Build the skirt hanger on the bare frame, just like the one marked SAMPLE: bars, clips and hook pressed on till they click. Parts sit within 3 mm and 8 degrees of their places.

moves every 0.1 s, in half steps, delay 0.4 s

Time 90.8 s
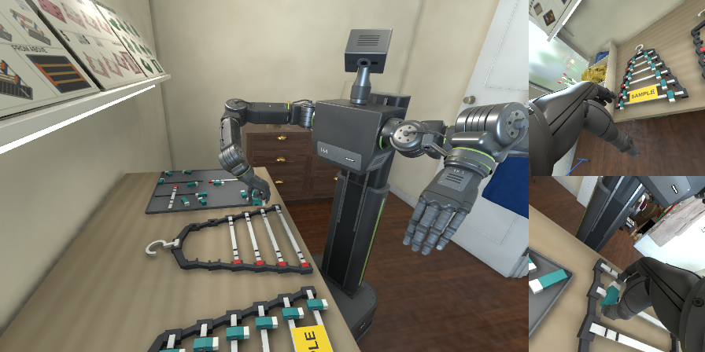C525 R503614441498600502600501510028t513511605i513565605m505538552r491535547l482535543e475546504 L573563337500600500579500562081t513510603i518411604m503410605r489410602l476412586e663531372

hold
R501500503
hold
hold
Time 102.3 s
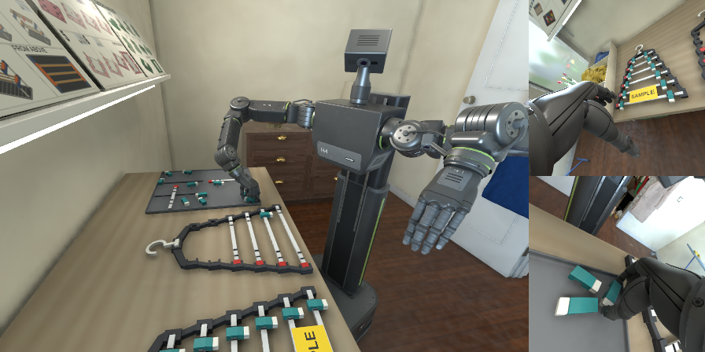C525 R491624465500600500596500471028t513511605i513565605m505537560r492534554l482533548e477548535 L573563337500600500579500562081t513510603i518411604m503410605r489410602l476412586e663531372

R498472444500554500500
R497484433498566499500m500500498r500500498l500500498
R496494426498574499500m500500498r500500498
R497498424498578499500
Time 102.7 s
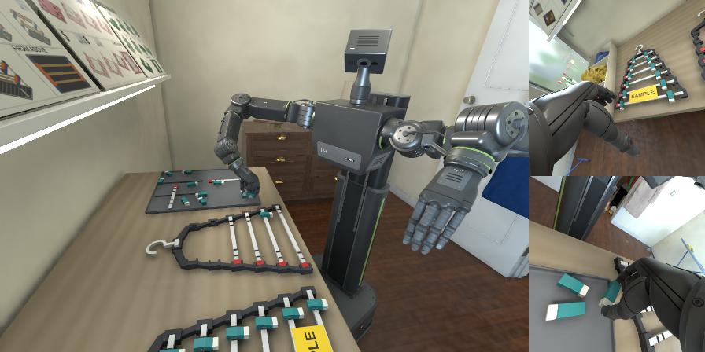C525 R491616463500600500593500462028t513511605i513565605m505537557r492533551l483533546e477544536 L573563337500600500579500562081t513510603i518411604m503410605r489410602l476412586e663531372

R495500423498578499500
R497498424498576499500m500501499r500501499l500501499e492486460
R498498431498568499500e492496460
R500498441498558499500e494494456
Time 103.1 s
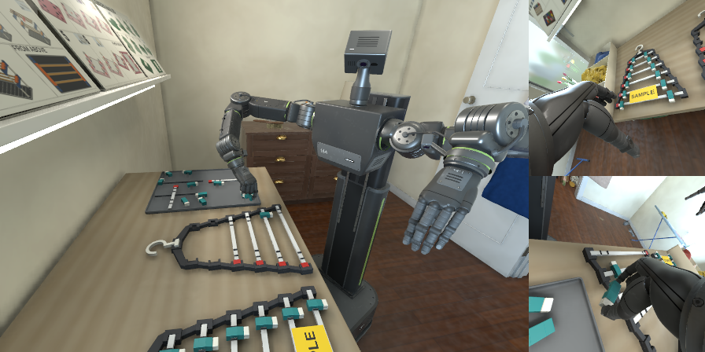C525 R490614450500600501570501429028t513511605i513565605m505537554r492533549l482533544e477542534 L573563337500600500579500562081t513510603i518411604m503410605r489410602l476412586e663532372

R499500447497554501500e495490454
R499500447499552502500
R499500443499558502500r500501499l500501499
R498500436498566499500
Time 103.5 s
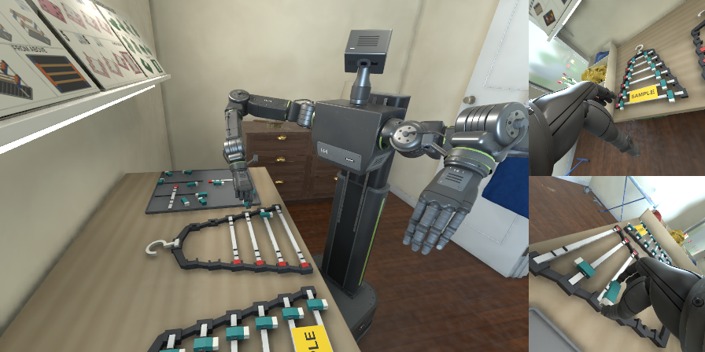C525 R489614437501600501532501405028t513511605i513565605m505538553r492534548l482534543e476540527 L573563337500600500579500562081t513510603i518411604m503410605r489410602l476412586e663531372

R496498426497572501500
R495498423497576501500
R495498420497578501500r499501500e507530406
R495498420497578501500e515522395
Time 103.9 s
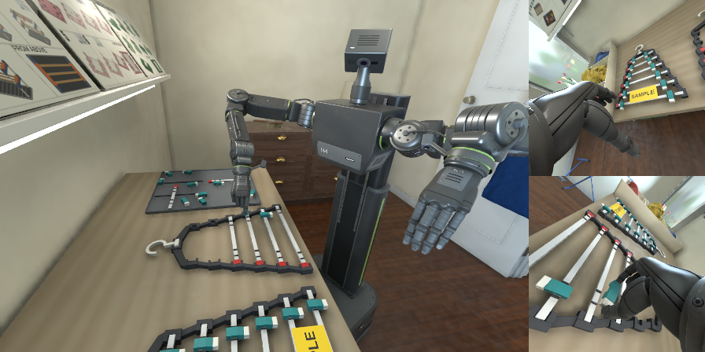C525 R489614427501600501499501400028t513511605i513565605m505538553r492535548l482535543e475538518 L573563337500600500579500562081t513510603i518411604m503410605r489410602l476412586e663531372

R496498421499578502500e523514388
R496498421499578502500e534508380
R497500424499578502500e544506378
R496500426499578502500e556496378
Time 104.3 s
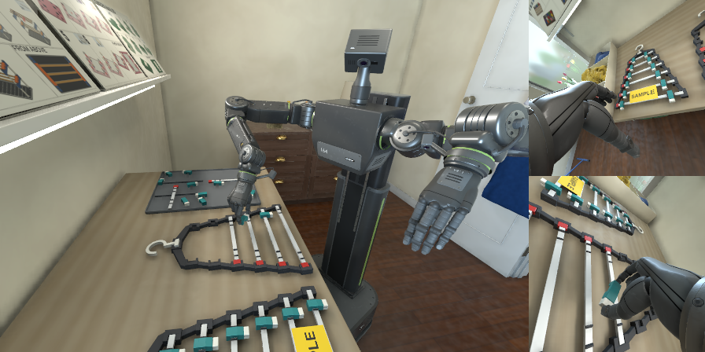C525 R488614413502600500455501411028t513511605i513565605m505538553r492535547l482535543e475544505 L573563337500600500578500562081t513510603i518411604m503410605r489410602l476412586e663531372

R497504433499570502500e561496385
R498506440501562503500e566492397 Le498500499
R499518459501546503500e555506423
R500526475499530502500e539518448
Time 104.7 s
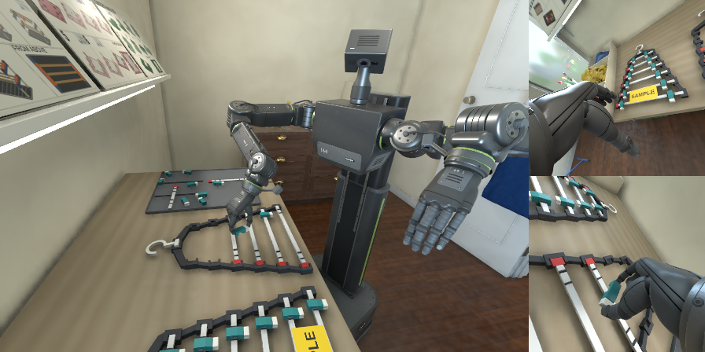C525 R487614399502600499419501442028t513511605i513565605m505538553r491536547l482535542e480545484 L573563337500600500578500562081t513510603i518411604m503410605r489410602l476412586e663531372

R499524488
R499518497499506502500
hold
hold
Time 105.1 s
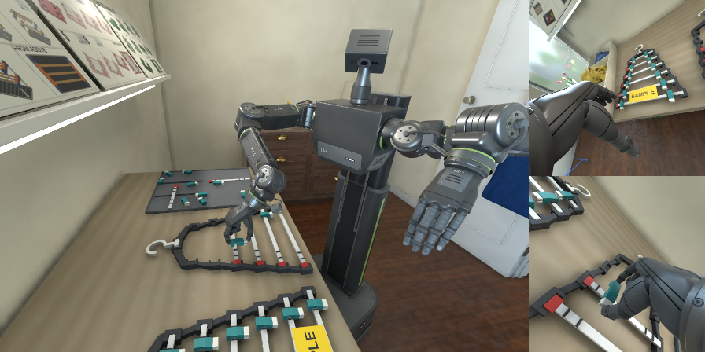C525 R487616389501600499404501473028t513511605i513565605m505538553r491536547l482535542e490544466 L574563337500600500579500562081t513510603i518411604m503410605r489410602l476412586e663530372

hold
R499510502502500501500
R499518502504502500500
R499520502504502500500
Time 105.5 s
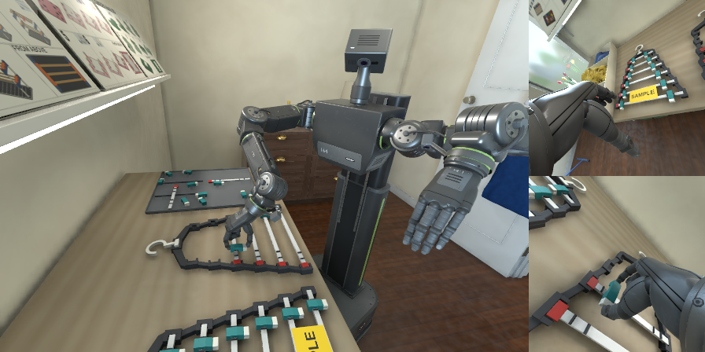C525 R486619388500600498403500477028t513511605i513565605m505538553r491536547l482535542e493547463 L573563337500600500579500562081t513510603i518411604m503410605r489410602l476412586e663530372

R500518500
R499514502
R501512503t501513498i501488498
Rt500504500i500496500
Rt500499500i500501500
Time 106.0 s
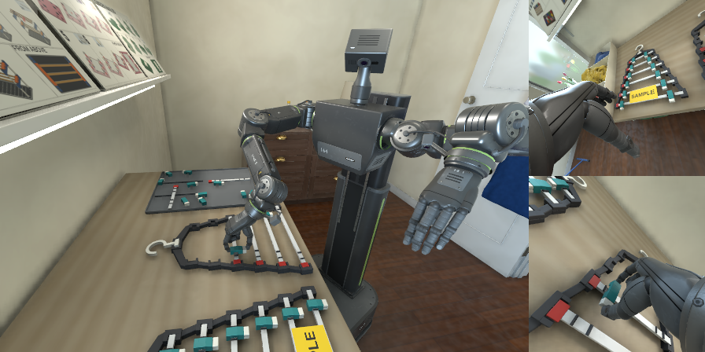C525 R486622387500600500402500478028t513511605i513565605m505538553r491536547l482535542e494549462 L573563337500600500579500562081t513510603i518411604m503410605r489410602l476412586e663530372

Rt500499500i500501500
Rt500498500i500502500
Rt500498500i500502500
Rt500496500i500505500m500500501r500500501l500499501
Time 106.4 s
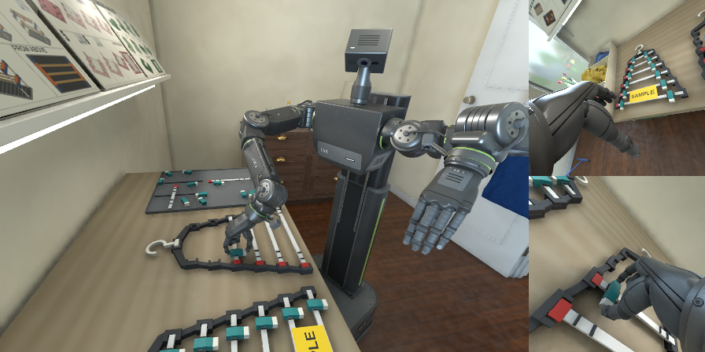C525 R486624387500600501402500478029t513510605i513565605m505538553r491536547l482535542e494550461 L573563337500600500579500562081t513510603i518411604m503410605r489410602l476412586e663530372

Rt500497500m500499505r500499504
Rt500499500m500498506r500499503l500498504
Rm500499506r500499505
Rm500500505r500499504l501499505
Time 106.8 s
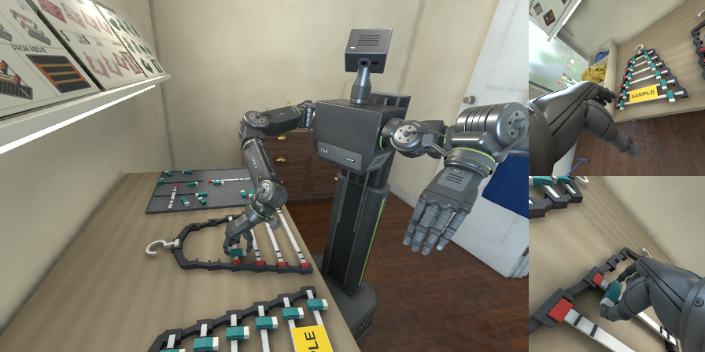C525 R486624387500600501402500478032t512508605i512568605m505538553r491536547l482535542e494551461 L573563337500600500579500562081t513510603i518411604m503410605r489410602l476412586e663530372

Rr500499504
Rl501500503
Rm500500501
Rr500500501
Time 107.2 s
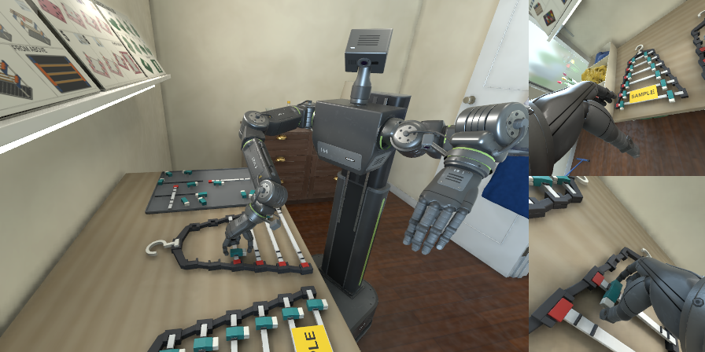C525 R486624387500600501402500478036t512506605i512572605m505536559r491535551l481533546e494551461 L573563337500600500579500562081t513510603i518411604m503410605r489410602l476412586e663530372

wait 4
R500498504
hold
hold
hold
R501488503501500503500
R501478503500500504500
R499470502499500506500e501476498
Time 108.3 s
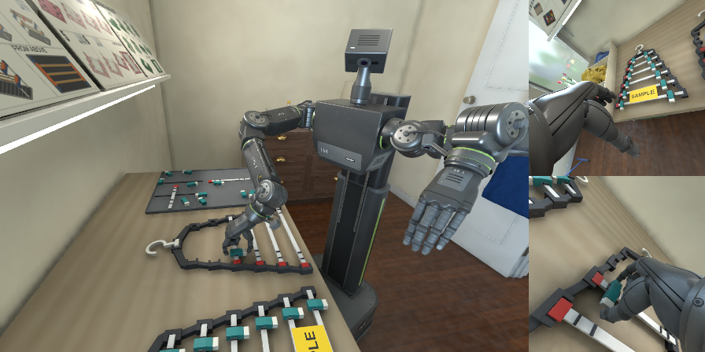C525 R486624388500600501402500478036t512506605i512572605m505536562r491534555l482533550e494550462 L573563337500600500579500562081t513510603i518411604m503410605r489410602l476412586e663530372

R496472503496500507500e504470497
R485476499497500510500
R472484497496500512500
R463490494498500512500
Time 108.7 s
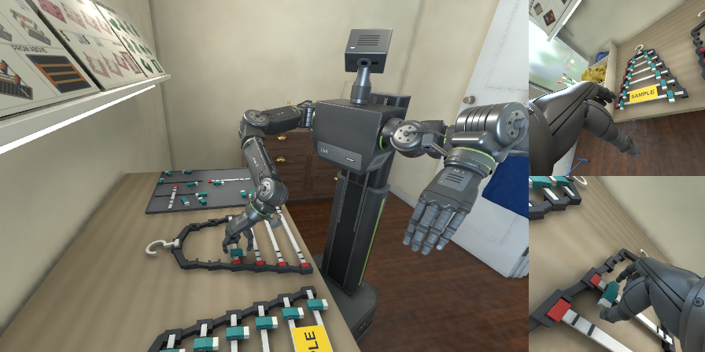C525 R486622388498600501402499478036t512506605i512572605m505536562r491534555l482533550e494550462 L573563337500600500579500562081t513510603i518411604m503410605r489410602l476412586e663530372

R458496494495500513500
R464500495496500512500
R475504496
R487510500
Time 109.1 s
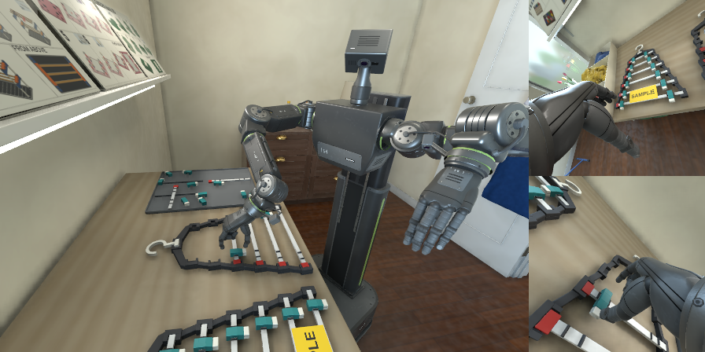C525 R483618387493600499403493478036t512506605i512572605m505536562r491534555l482533550e494545461 L574563337500600500579500562081t513510603i518411604m503410605r489410602l476412586e663531372

R496516503
R501520503499500502500
R501524503
R499526502
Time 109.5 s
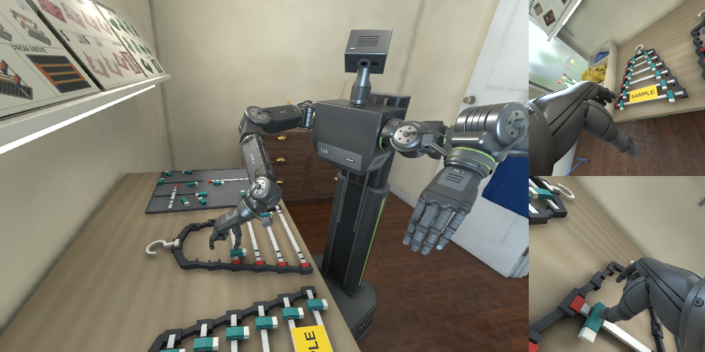C525 R477619385487599497403487479036t512506605i512572605m505536562r491534555l482533550e495547461 L573563337500600500579500562081t513510603i518411604m503410605r489410602l476412586e663531372

R498526504
Rt501499500
R498526504
hold
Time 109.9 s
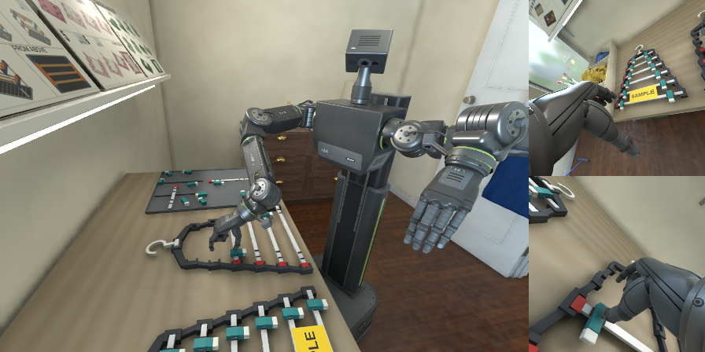C525 R477620385487599497403486479035t512507604i512572605m505536562r491534555l482533550e495548461 L574563337500600500579500562081t513510603i518411604m503410605r489410602l476412586e663531372

hold
R498516504t502499501
R498506504e504494493
R497496501
R499488502t501499501
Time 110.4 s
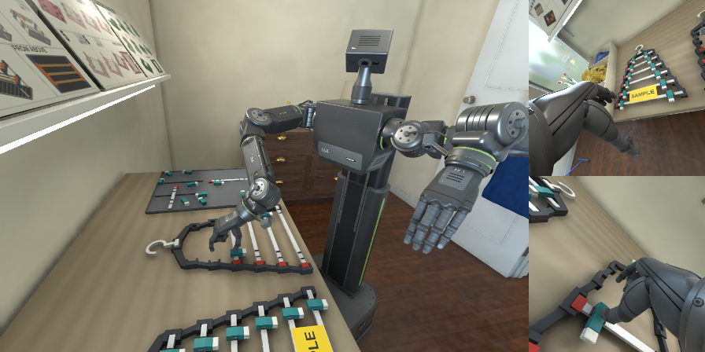C525 R477620385488599497403488479035t512507604i512572605m505536562r491534555l482533550e495549461 L574563337500600500579500562081t513510603i518411604m503410605r489410602l476412586e663531372

R501488503
R503488504
hold
Rt499501500
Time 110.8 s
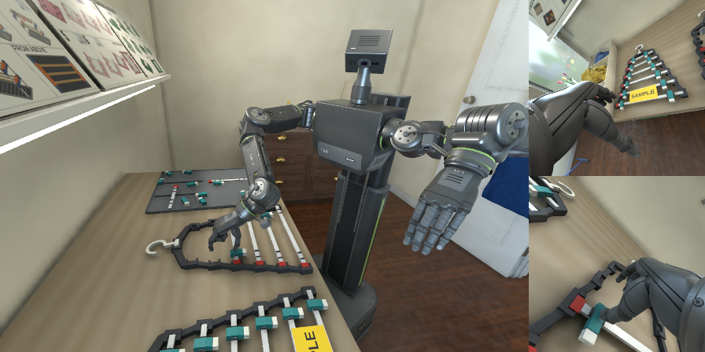C525 R476620385488599497403487478036t512505604i512572605m505536562r491534555l482533550e495547461 L573563337500600500579500562081t513510603i518411604m503410605r489410602l476412586e663531372

hold
R500500504500498500500t499500500i500501500
R500494509500494500500
R501488519501486498500
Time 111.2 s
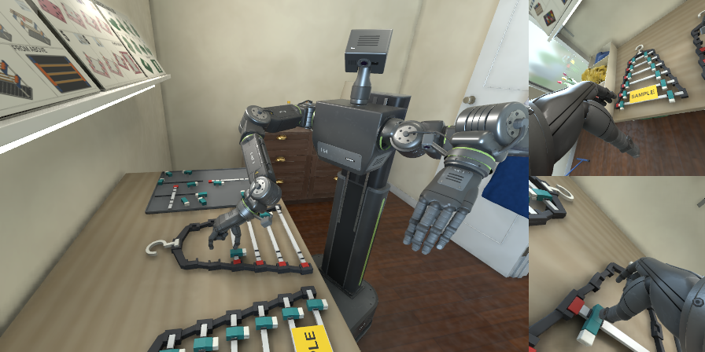C525 R476618385486599497403486479036t513506605i512572605m505536562r491534555l482533550e495546461 L573563337500600500579500562081t513510603i518411604m503410605r489410602l476412586e663530372

R502482539501468498500i500501500
R502484564501448494500e435468592
R503488592504428493500e420476630
R506492612504414493500e423476654
R510494623504410493500e438470664
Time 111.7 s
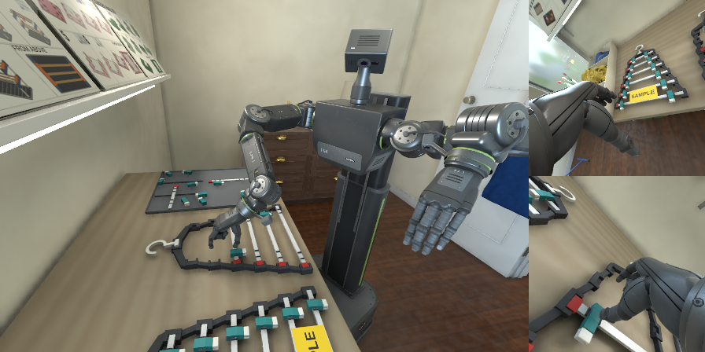C525 R476617386486599497404486475036t512506605i512573605m505536562r491534555l482533550e493545462 L573563337500600500579500562081t513510603i518411604m503410605r489410602l476412586e663530372

R513498629506410492500e454482668
R513500629506416494500e469498669
R511500628507420495500e484510663
R509500629506428497500e499512651
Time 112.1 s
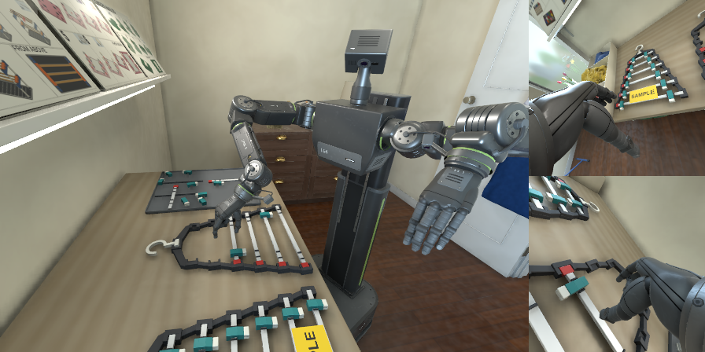C525 R477615400491599494421489440037t512506605i512573605m505536562r491534555l482533550e481540482 L573563337500600500579500562081t513510603i518411604m503410605r489410602l476412586e663531372

R508500626506434497500e511508642
R508498613504446497500e519510619
R509498598501456498500e523514603
R508500588503464499500e526524593
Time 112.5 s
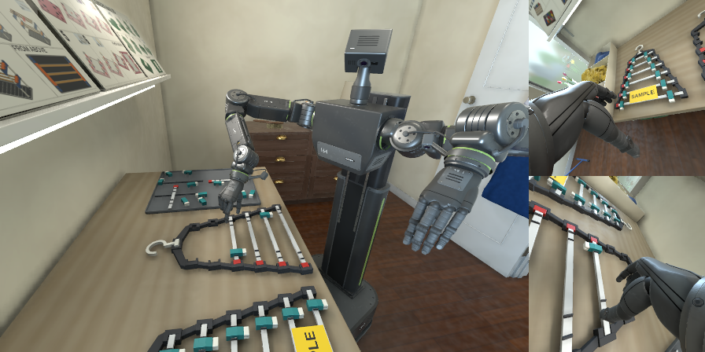C525 R479615422497600495461494408037t512506605i512573605m505536562r491534555l482533550e475538512 L573563337500600500579500562081t513510603i518411604m503410605r489410602l476412586e663531372

R509500586503468499500e530528588
R509502598504468497500e540532596
R509500611503468499500e552532602
R509502616503470499500
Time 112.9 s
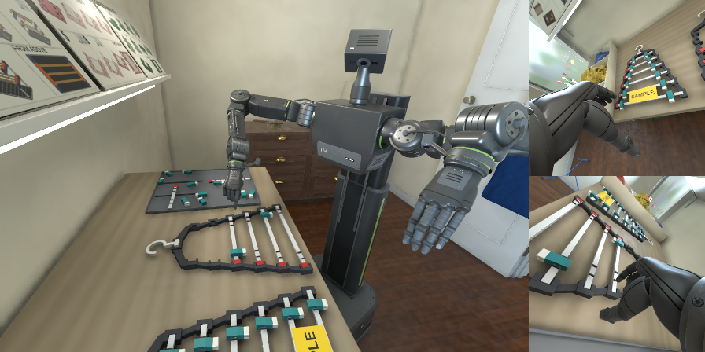C525 R481615442499600497495497400037t512506605i512573605m505536562r491534556l482533550e477540535 L573563337500600500579500562081t513510603i518411604m503410605r489410602l476412586e663531372

R508504608503476499500
R507514585503484499500
R506522562503490499500
R502522535
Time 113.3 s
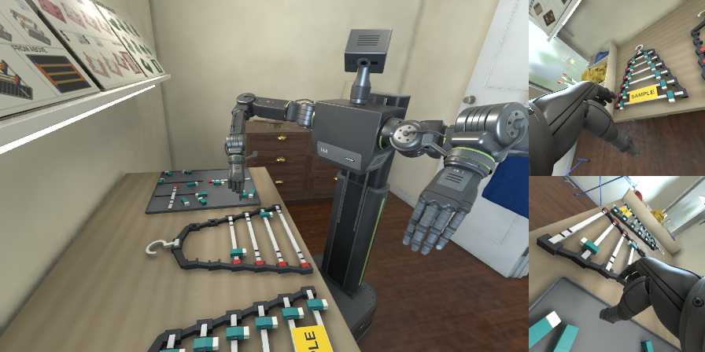C525 R482615459500600498515498401037t512506605i512573605m505536562r491534556l482533550e484546552 L573563337500600500579500562081t513510603i518411604m503410605r489410602l476412586e663531372

R501518516
hold
hold
hold
